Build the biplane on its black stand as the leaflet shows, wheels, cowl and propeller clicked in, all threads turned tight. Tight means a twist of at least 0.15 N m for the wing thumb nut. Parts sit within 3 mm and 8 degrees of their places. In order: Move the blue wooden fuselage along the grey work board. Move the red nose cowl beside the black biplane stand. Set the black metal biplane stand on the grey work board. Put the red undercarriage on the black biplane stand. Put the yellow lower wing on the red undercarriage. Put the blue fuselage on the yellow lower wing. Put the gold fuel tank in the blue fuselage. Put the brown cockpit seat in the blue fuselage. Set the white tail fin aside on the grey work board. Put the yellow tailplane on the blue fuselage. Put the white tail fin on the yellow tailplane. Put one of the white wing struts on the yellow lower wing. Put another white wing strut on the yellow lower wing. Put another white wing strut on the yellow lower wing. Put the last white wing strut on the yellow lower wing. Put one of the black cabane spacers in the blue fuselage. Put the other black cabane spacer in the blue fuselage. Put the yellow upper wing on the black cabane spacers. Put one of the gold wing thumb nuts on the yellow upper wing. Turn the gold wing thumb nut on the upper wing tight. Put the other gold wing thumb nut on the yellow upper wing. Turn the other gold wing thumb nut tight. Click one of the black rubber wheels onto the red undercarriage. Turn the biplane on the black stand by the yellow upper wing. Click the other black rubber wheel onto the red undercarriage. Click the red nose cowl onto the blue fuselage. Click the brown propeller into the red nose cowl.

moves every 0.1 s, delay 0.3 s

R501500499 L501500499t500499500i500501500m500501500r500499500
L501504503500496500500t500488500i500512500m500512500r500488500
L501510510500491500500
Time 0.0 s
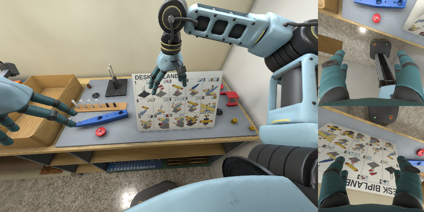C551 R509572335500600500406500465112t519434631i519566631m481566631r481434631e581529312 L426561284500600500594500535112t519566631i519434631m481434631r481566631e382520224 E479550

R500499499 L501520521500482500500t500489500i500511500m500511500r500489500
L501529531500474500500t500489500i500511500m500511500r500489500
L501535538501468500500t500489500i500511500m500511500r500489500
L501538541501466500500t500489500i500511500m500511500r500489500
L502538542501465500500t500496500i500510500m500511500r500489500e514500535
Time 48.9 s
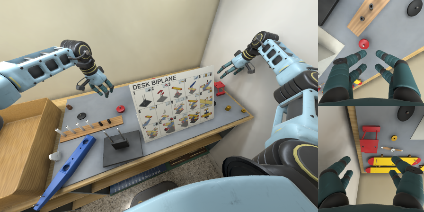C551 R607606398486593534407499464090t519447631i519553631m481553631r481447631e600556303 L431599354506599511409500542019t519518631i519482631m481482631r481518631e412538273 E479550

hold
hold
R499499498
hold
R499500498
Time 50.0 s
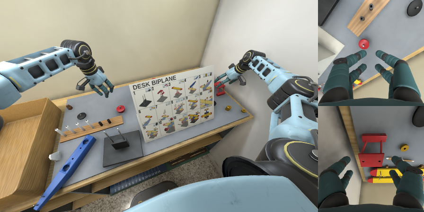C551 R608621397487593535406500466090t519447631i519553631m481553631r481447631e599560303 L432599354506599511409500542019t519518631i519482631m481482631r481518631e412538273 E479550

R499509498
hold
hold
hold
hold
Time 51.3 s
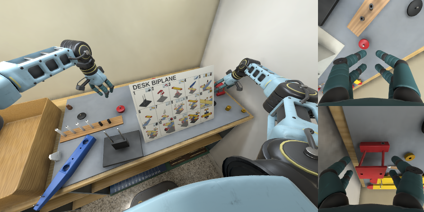C551 R608629397487593535406500466090t519447631i519553631m481553631r481447631e598563304 L431599354506599511409500542019t519518631i519482631m481482631r481518631e412538273 E479550

Rm500479501r500521501
Rm500479499r500521499
Rm500479498r500521498
hold
hold
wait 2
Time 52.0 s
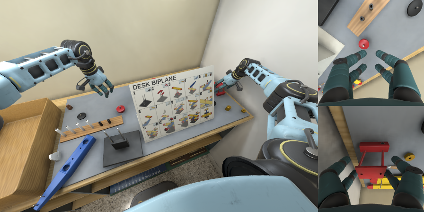C551 R608629397487593535406500466090t519447631i519553631m481539632r481460632e598563304 L431599354506599511409500542019t519518631i519482631m481482631r481518631e412538273 E479550

R497486498501499500500 L495491488
R493472499501498500500 L489482477499500500500
R477459500500493501500 L481468462499500501500
R458453500500487502500 L475459450498500501500
R443454502500482502500 L471453443497500501500
R436457503500479503500 L470452441
R434460504501479504500 L471452441497500501500
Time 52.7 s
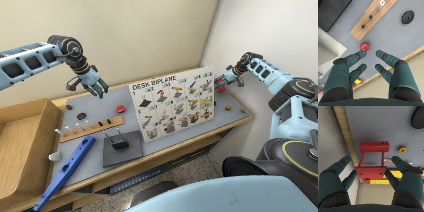C551 R603619397485593535408500461090t519447631i519553631m481539632r481460632e600560302 L427592346505599511409500542019t519518631i519482631m481482631r481518631e405534268 E479550

R433461504501479504500e481489517 L471453441497500501500
R434461504502479504500 L469459438496500501500
R434461503503479504500 L467468434496500501500
R433461502503479505500 L465483430496501501500
R433462501504479505500 L464497428496501501500
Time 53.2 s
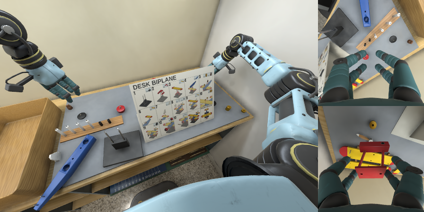C551 R572600400470591528426496433090t519447631i519553631m481539632r481460632e595554308 L413570319503600508409499542019t519518631i519482631m481482631r481518631e386523242 E479550

R433463497504478504500 L463506428495500501500
R433464492504477503500 L464510429495500501500
R433465485504475502500 L468511435496500501500
R434467479504474502500 L472510443496500502500
R435468476504474502500 L479507456
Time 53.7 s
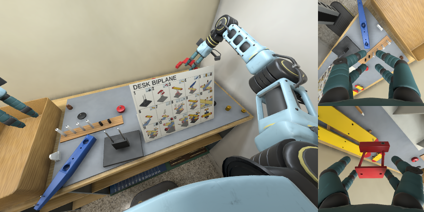C551 R543583400456588520453497412090t519447631i519553631m481539632r481460632e583550316 L398568289502600504409500542019t519518631i519482631m481482631r481518631e376532215 E479550

R435469475504474502500 L486505469
R435470475504474503500 L492503483
R435470474505474504500 L496501492
R437471470505474503500
R439472465506473502500
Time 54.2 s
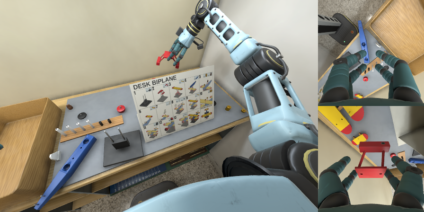C551 R516570392450586508487501401090t519447631i519553631m481539632r481460632e573546320 L389571272500600501409500542019t519518631i519482631m481482631r481518631e375543201 E479550

R443475459506471501500
R446477454506470500500
R448479450505469500500
R450481448505469500500
R453483447505469500500
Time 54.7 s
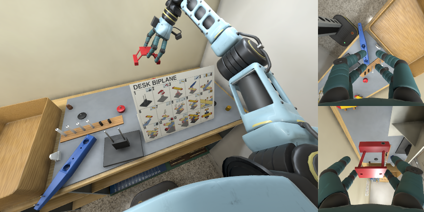C551 R486557375448585491533510406090t519447631i519553631m481539632r481460632e555539321 L388571270500600500409500542019t519518631i519482631m481482631r481518631e376544200 E479550

R456487446505470500500
R462492445505470499500
R468498444505469498500
R474503443504469497500
R478507442504469496500
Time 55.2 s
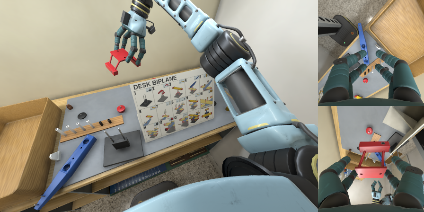C551 R465551352457587475572516432090t519447631i519553631m481539632r481460632e541535319 L388571270500600500409500542019t519518631i519482631m481482631r481518631e376544200 E479550

R482513442503470496500
R485520443503470495500e482505494
R490533446503470494500e486506496
R495545449503471493500e487511498
R500555452502472492500e489519499
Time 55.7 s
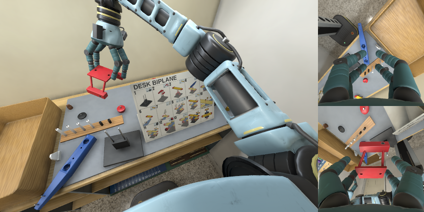C551 R455555327477591465595514474090t519447631i519553631m481539632r481460632e532536317 L389571270500600500409500542019t519518631i519482631m481482631r481518631e376544200 E479550

R504560456501474492500
R504557463500478493500
R504551471500483494500
R503540482500489496500
R503530491
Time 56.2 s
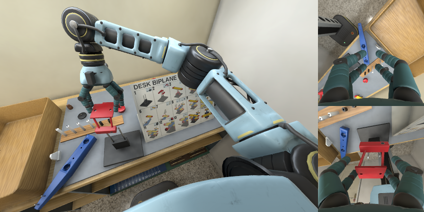C551 R454576308501593464599504512090t519447631i519553631m481539632r481460632e528542317 L389571271500600500409500542019t519518631i519482631m481482631r481518631e376544200 E479550

R502517497
hold
hold
hold
hold
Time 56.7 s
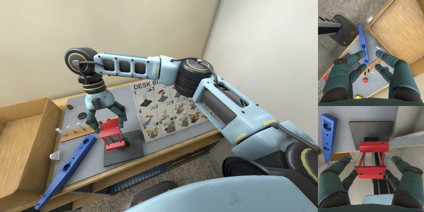C551 R455591302510593465597499525090t519447631i519553631m481539632r481460632e525550316 L389571271500600500409500542019t519518631i519482631m481482631r481518631e376544200 E479550

hold
R503500500 L502499500
R504500501 L503499500
hold
hold
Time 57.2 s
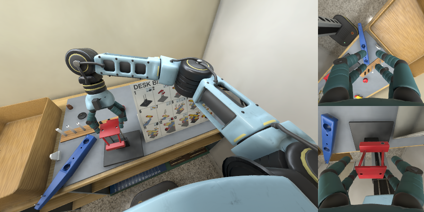C551 R455591302510593465597499525090t519447631i519553631m481539632r481460632e525550317 L389571271500600500409500542019t519518631i519482631m481482631r481518631e376544200 E479550

hold
hold
R502501500499500500500
R502503500497500500500
R502505501
R502506500498500501500
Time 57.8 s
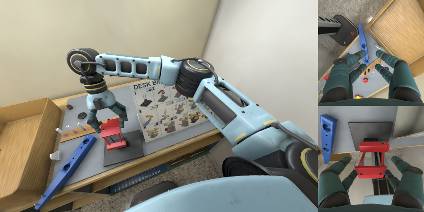C551 R455591303510593464597499525090t519447631i519553631m481539632r481460632e526550317 L389571271500600500409500542019t519518631i519482631m481482631r481518631e376543201 E479550

R502506500
R502505499
hold
R501501499
hold
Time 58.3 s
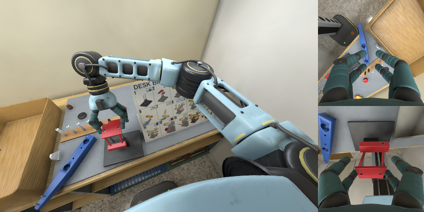C551 R455594303509592462597501525090t519447631i519553631m481539632r481460632e526552317 L389571271500600500409500542019t519518631i519482631m481482631r481518631e376543200 E479550

hold
hold
R502505500
R502511499
R502519499
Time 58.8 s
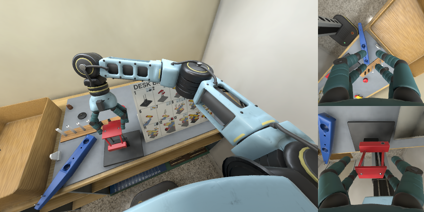C551 R455594303509592462597501525090t519447631i519553631m481539632r481460632e526552317 L389571271500600500409500542019t519518631i519482631m481482631r481518631e376543200 E479550

R502525499
R502528500500501499500
R501530500
R501529500
R502529499
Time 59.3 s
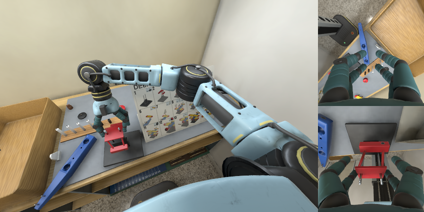C551 R455603303509592461597500524090t519447631i519553631m481539632r481460632e527556317 L389571271500600500409500542019t519518631i519482631m481482631r481518631e376543201 E479550

R502526499
R502523499
R502517500
R501512500
R501506500
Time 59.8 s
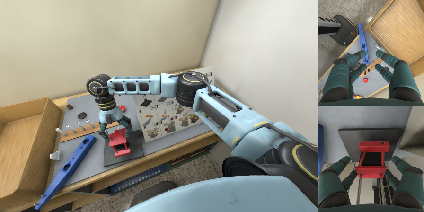C551 R455614303510592461597500524090t519447631i519553631m481539632r481460632e527561316 L389571271500600500409500542019t519518631i519482631m481482631r481518631e376543201 E479550

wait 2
R502500499m500485499r500515499
Rm500495500r500505500
Rt500499500i500501500m500501500r500499500
Rm500502500r500498500
Rt500501500i500498500
Rt500501500i500497500
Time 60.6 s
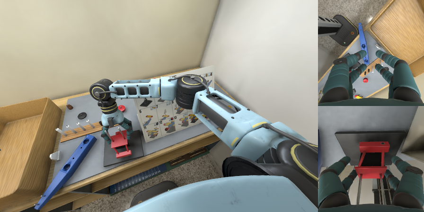C551 R455619303510592462597500524091t519447631i519554631m481541632r481458632e526563316 L389571271500600500409500542019t519518631i519482631m481482631r481518631e376543201 E479550

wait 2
R501486500
R501472501501502500500
R498456509503509497500
R494447517506518494500t500501500m500508499r500493499
R491446525508526492500m500509499r500492499
R490451528509530491500
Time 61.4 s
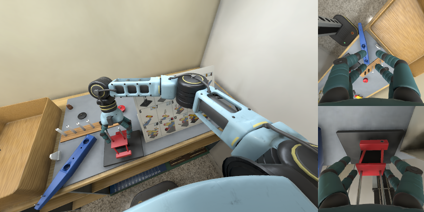C551 R455613303509592462597499522087t519447631i519551631m481541632r481458633e527559317 L389571271500600500409500542019t519518631i519482631m481482631r481518631e376543200 E479550

R490455530509532491500r500496499
R490457530509532491500
R490457530509532492500
R492458530509532493500r500499500
R502460532509532494500
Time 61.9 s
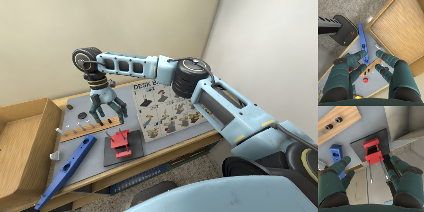C551 R451591315507595470597487481086t519448631i519551631m481550632r481450631e521546314 L389571271500600500409500542019t519518631i519482631m481482631r481518631e376543200 E479550

R516465534509532495500
R538475533508527496500
R558486532506521497500
R570495529505517498500e569490527
R574499527504515498500e571492520
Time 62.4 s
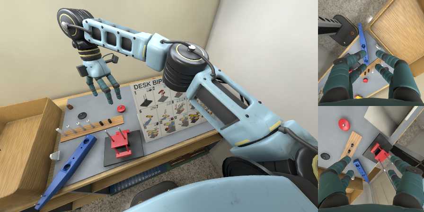C550 R451574330505598479574483435086t519448631i519551631m481550632r481449631e520535312 L389571271500600500409500542019t519518631i519482631m481482631r481518631e376543201 E479550

R574500525503514498500e567495513
R573500524502513498500e564500507
R573500525502513498500
R574501526503513498500
R575501526503513498500
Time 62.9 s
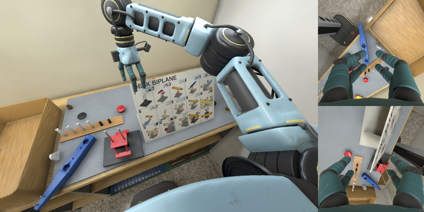C551 R480572343503599486554487417086t519448631i519551631m481550632r481449631e550532320 L389571271500600500409500542019t519518631i519482631m481482631r481518631e375543200 E479550

R574501526503513498500
R574500526503513499500
R574500526503513499500
R573500526503514499500
R573501526503514499500
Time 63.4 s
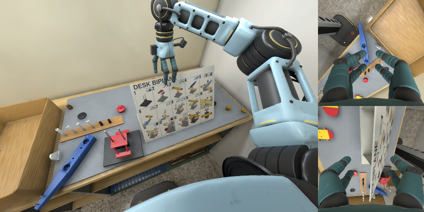C551 R512572355502599490536490407086t519448631i519551631m481550632r481449631e575535317 L389571271500600500409500542019t519518631i519482631m481482631r481518631e375543200 E479550

R573501527503514499500
R574501526503513499500
R574501526503513499500e518501490
R573501526503513499500
R573500526503513499500
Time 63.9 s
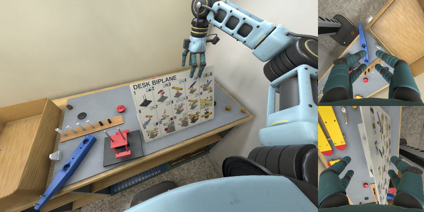C551 R544572367500600494515494401086t519448631i519551631m481550632r481449631e590538311 L389571271500600500409500542019t519518631i519482631m481482631r481518631e375543200 E479550

R572500525503513499500
R565500523503512499500
R556501520503511499500
R543500515502508499500
R531500510502505499500
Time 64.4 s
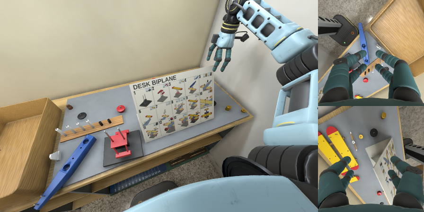C551 R576572378499600497494497400086t519448631i519551631m481550632r481449631e593538308 L389571271500600500409500542019t519518631i519482631m481482631r481518631e375543200 E479550

R517500505
R507500502501501499500
hold
hold
hold
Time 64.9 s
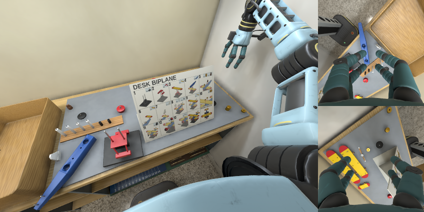C551 R591572384499600500484500401086t519448631i519551631m481550632r481449631e590537310 L389571271500600500409500542019t519518631i519482631m481482631r481518631e375543200 E479550

hold
hold
hold
R499500498
hold
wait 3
